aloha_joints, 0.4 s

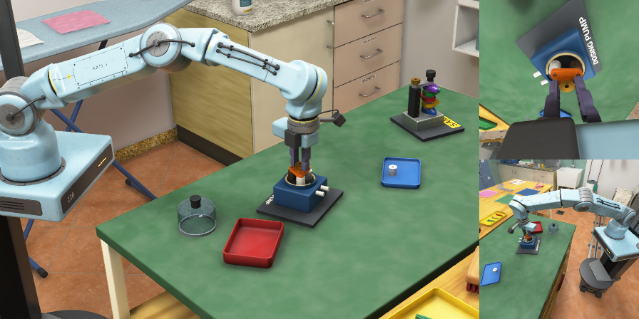R joints -11 64 -36 45 5 93 80, 755 -13 109, 0 0 -100, -84 54 0, 22. Torso joints 559. Base. Camera 1046 -1432 920, -26 84 -48, 96 27 -5
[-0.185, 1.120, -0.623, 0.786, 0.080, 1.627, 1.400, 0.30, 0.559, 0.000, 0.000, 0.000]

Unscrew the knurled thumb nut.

[-0.135, 1.093, -0.420, 0.776, -0.089, 1.585, 0.608, 0.00, 0.559, 0.000, 0.000, 0.000]
